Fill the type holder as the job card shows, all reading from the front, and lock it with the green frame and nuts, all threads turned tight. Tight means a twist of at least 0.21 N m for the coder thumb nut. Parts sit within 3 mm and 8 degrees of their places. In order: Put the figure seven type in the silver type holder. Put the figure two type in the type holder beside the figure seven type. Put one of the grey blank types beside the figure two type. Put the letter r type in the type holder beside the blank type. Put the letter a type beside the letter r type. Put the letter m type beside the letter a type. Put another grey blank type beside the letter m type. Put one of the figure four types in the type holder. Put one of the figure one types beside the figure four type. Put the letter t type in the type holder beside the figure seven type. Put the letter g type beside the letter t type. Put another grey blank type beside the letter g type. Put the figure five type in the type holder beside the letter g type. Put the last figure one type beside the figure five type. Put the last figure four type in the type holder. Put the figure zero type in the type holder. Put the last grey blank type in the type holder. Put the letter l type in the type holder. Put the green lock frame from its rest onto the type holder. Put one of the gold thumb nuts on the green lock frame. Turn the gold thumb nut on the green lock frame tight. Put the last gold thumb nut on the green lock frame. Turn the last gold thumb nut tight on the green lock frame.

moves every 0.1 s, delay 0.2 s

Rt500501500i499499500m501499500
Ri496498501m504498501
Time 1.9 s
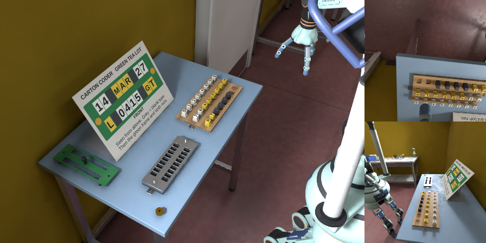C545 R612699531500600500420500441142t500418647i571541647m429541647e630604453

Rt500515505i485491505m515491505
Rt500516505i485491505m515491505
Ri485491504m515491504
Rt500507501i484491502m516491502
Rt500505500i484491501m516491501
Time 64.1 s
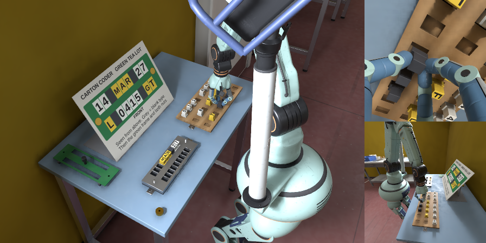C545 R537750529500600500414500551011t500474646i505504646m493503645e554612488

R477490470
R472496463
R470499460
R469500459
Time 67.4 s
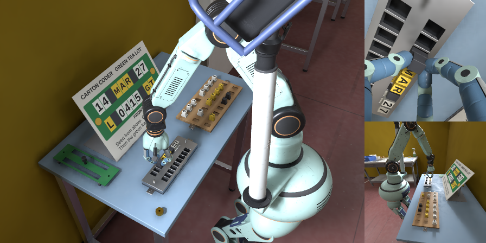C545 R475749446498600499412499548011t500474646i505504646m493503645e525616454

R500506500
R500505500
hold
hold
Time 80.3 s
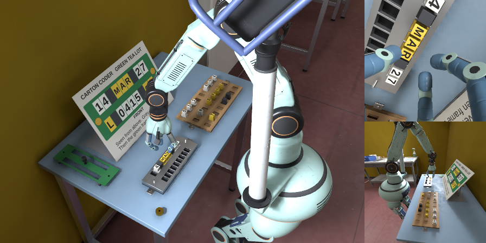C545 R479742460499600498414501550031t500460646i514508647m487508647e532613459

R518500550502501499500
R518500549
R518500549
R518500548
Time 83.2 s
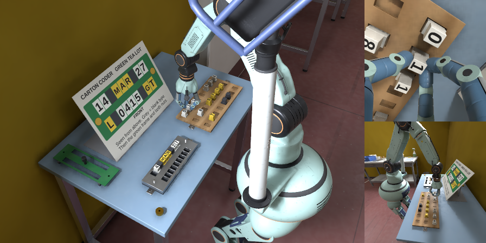C545 R502753525500600499414501551011t500475647i507505646m494505646e538620490

hold
R500491500
R500481500
R498474496
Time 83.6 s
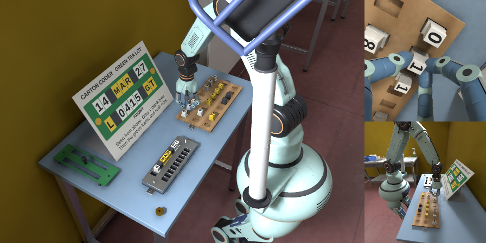C545 R502753525500600499414501551011t500475646i506504645m494504645e538620490

R496472490
R491479476
R486490463
R482497455
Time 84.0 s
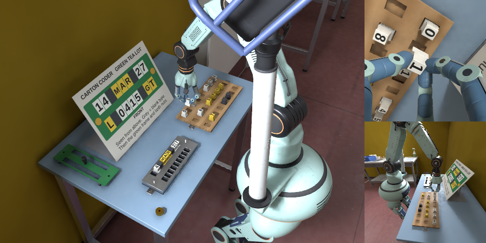C545 R501741522500600500414500551011t500475646i506504645m494504645e542615484

R481499453
R482500451
R482500451
R481500451
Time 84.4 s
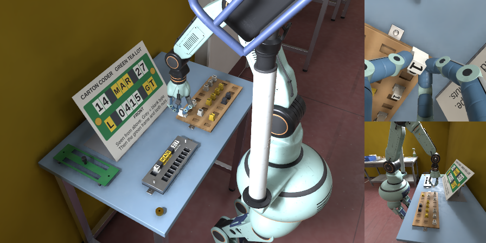C545 R494740502500600500414500551011t500475646i506504645m494504645e542612475

R482500452
R482501451
R482501452
R481500452
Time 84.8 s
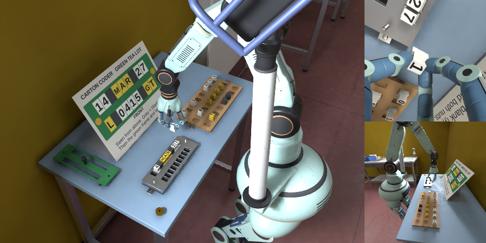C545 R486740481500600500414500551011t500475646i506504645m494504645e539611468

R481500451
R482501452
R482501452
R481501453
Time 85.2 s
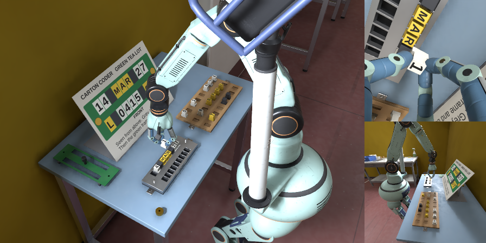C545 R478740459501600500414500551011t500475646i506504645m494504645e534612460

R484503459
R489507471
R494511485
R497513494
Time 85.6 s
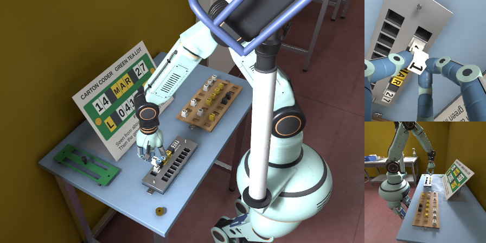C545 R471741440501600500414501551011t500475646i506504645m494504645e528614452

R499513499
R500512500
R500508500
R500504500
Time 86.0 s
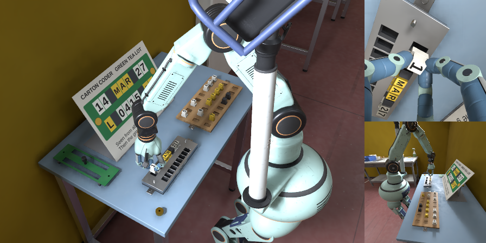C545 R470746438500600499414501551011t500475646i506504645m494504645e524617450

hold
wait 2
R501500500
R501501500
R500503500501500501500
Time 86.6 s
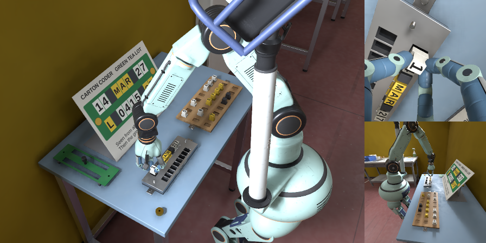C545 R470748438500600499414501551011t500475646i506504645m494504645e522618450

R500505500
R501505500
R500506500
R500506500
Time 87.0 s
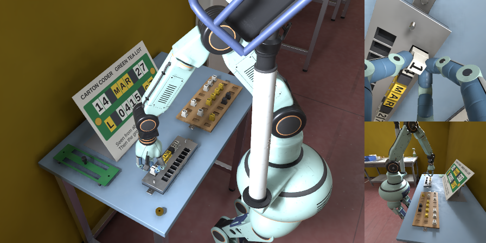C545 R470749438499600500414499551011t500475646i506504645m494504645e522619450

R500505500
R500504500
R500503500
hold
